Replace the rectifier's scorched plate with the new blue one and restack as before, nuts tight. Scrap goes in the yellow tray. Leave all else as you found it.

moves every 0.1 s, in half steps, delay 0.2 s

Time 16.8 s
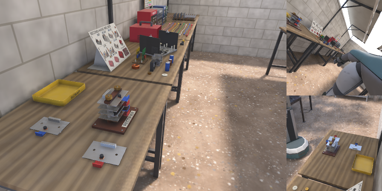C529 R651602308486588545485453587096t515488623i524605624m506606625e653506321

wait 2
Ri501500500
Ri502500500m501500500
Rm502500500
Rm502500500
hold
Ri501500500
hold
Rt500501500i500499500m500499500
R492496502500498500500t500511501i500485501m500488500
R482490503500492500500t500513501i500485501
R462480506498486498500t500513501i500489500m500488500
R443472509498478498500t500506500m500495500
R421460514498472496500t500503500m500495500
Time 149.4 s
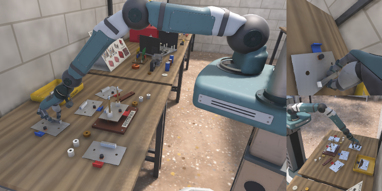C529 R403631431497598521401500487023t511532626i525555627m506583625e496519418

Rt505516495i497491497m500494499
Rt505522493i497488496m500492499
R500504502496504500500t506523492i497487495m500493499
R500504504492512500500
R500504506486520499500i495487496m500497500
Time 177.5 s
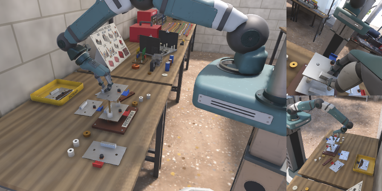C529 R462597443517597515587492452007t515534624i524554626m507559624e501505426

R500504502
R498512504
R498518504
R498518502
R498514498
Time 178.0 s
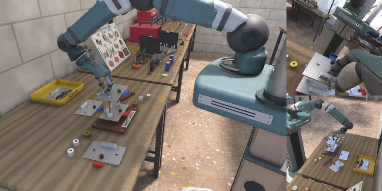C529 R462598443517597515587492452007t515534624i524554626m507559624e501506427

R498510496
R498508498
R500506500
hold
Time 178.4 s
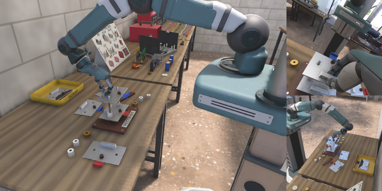C529 R462601443517597515587492452007t515534624i524554626m507559624e500509427

hold
hold
R500510500500500502500
R500522500
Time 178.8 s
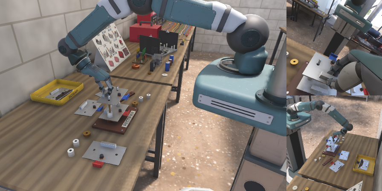C529 R462602443517597515587492452007t515534624i524554626m507559624e500509427

R502534500
R500542500
R500544500
R500542500
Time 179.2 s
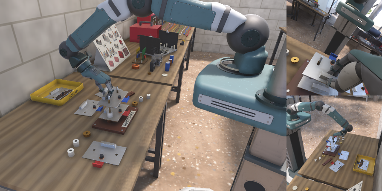C529 R462606443517598515587493452007t515534624i524554626m507559624e500511427

R500534500
R500522500
R500510500
R500502500
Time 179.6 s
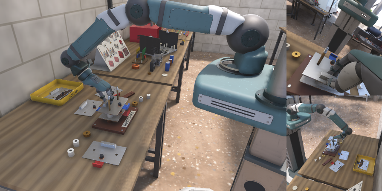C529 R462615443517597515587492452007t515534624i524554626m507559624e498518427

hold
hold
R500500500t502510497i499493497m499497499
Rt501500500i500499500m500499500
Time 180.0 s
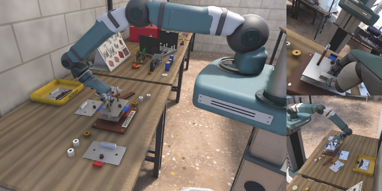C529 R462617443516598515587493452007t515534624i524554626m507559624e498519427

Rt500498500i500502500m500502500
Rt500496500i500504500m500504500
Rt500490500i501516500m500511500
Rt500488500i499517499m500513500
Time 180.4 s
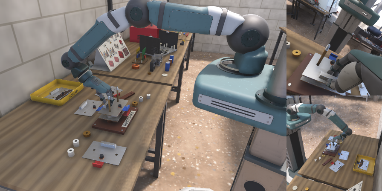C529 R462617443516598515587493452011t515532624i524556626m507560624e498519427

Rt500493500i499512499m500508500
Ri499504499
Rm500500501
hold
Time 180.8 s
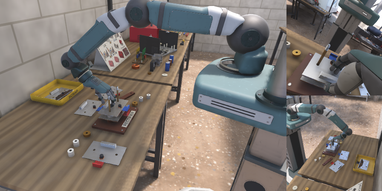C529 R462617443516598515587493452036t515522624i523572625m507572624e498519427

R500492500
R500478500
R500456500
R502432500
R500412500502502502500
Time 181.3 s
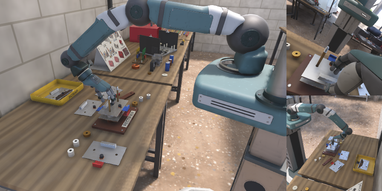C529 R462614443516598515587493452035t515522624i523572625m507572625e499518427

R500404498504504502500
R498416494510508504500
R497438486520516507500
R495464480527524511500
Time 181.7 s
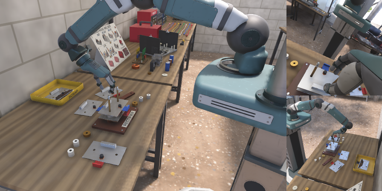C529 R462596443515597517587495450035t515522624i523572625m507572625e502504426

R495484476533532516500
R493496474535536520500
R493500474533540522500
R491502476531542524500
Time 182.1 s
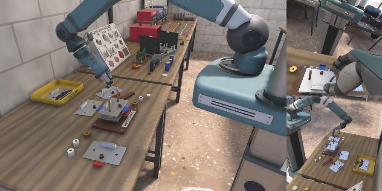C529 R461589439511593534575515436035t515522624i523572625m507572625e505493422

R491502478529544523500
R493502478525546523500
R493500480523546525500
R491502480519546525500
